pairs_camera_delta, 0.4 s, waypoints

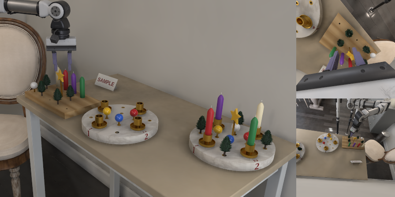R -338 -123 1369, -3 93 37, -98 4 -19, 42. Base. Camera 575, 5 -93 -37

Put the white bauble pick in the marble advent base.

position x=-107 y=-43 z=+49 rotation rx=+0.3 ry=+4.2 rz=+1.7
